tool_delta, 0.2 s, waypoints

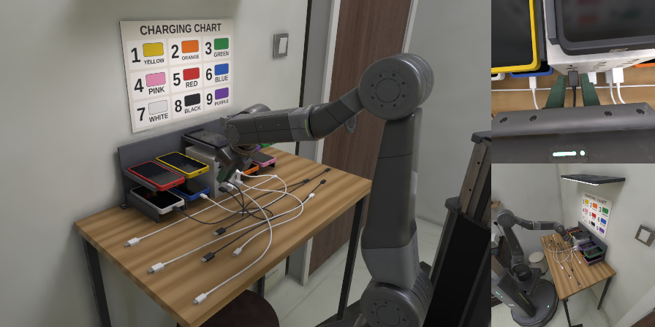R -52 460 929, -37 86 34, 68 0 74, 23. Camera 1384, 1 41 91, 100 -2 0

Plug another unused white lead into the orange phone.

R498509472500500500507
